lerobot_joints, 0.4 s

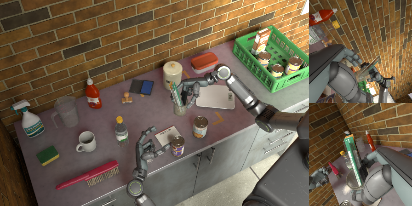R joints 31 18 96 69 -77 29, 674 -110 236, -23 83 -52, 97 26 0, 61, tips 18 18 148, 28 97 149, 7 97 149, -12 51 67, -26 49 60. L joints 13 12 93 106 -56 20, 607 107 231, -17 -95 26, -98 18 0, 92, tips 18 -1 148, 28 -110 149, 7 -111 150, -12 -48 78, -26 -46 70. Torso joints 892. Camera 52 666 1492, 45 -43 -79, -70 -72 -1
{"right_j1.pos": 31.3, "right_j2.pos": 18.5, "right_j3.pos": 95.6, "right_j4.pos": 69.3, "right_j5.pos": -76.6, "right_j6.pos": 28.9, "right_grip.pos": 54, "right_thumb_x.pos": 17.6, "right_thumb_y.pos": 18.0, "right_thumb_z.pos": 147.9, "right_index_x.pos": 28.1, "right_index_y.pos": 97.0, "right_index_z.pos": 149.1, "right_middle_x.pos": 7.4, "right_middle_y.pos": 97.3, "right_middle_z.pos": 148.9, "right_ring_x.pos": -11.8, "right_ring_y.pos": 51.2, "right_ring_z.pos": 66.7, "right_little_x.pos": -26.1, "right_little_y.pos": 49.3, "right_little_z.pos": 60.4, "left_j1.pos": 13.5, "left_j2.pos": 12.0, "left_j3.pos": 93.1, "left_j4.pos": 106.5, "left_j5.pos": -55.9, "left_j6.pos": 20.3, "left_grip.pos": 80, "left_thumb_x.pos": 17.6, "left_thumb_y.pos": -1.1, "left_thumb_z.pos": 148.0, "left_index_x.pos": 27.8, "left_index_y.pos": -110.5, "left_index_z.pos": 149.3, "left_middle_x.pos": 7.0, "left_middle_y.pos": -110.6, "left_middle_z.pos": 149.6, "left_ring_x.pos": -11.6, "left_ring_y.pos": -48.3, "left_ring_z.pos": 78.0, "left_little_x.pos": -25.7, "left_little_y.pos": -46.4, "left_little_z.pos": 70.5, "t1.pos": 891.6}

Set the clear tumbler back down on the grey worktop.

{"right_j1.pos": 27.2, "right_j2.pos": 20.2, "right_j3.pos": 87.4, "right_j4.pos": 64.5, "right_j5.pos": -62.9, "right_j6.pos": 25.8, "right_grip.pos": 41, "right_thumb_x.pos": 20.0, "right_thumb_y.pos": 40.4, "right_thumb_z.pos": 144.0, "right_index_x.pos": 27.0, "right_index_y.pos": 84.5, "right_index_z.pos": 148.1, "right_middle_x.pos": 6.7, "right_middle_y.pos": 85.2, "right_middle_z.pos": 146.8, "right_ring_x.pos": -12.0, "right_ring_y.pos": 51.5, "right_ring_z.pos": 66.6, "right_little_x.pos": -25.4, "right_little_y.pos": 48.9, "right_little_z.pos": 60.7, "left_j1.pos": 13.5, "left_j2.pos": 12.0, "left_j3.pos": 93.1, "left_j4.pos": 106.5, "left_j5.pos": -55.9, "left_j6.pos": 20.3, "left_grip.pos": 80, "left_thumb_x.pos": 17.7, "left_thumb_y.pos": -1.2, "left_thumb_z.pos": 148.0, "left_index_x.pos": 27.8, "left_index_y.pos": -110.3, "left_index_z.pos": 149.3, "left_middle_x.pos": 7.0, "left_middle_y.pos": -110.8, "left_middle_z.pos": 149.6, "left_ring_x.pos": -11.6, "left_ring_y.pos": -48.4, "left_ring_z.pos": 78.2, "left_little_x.pos": -25.5, "left_little_y.pos": -46.5, "left_little_z.pos": 70.5, "t1.pos": 891.7}
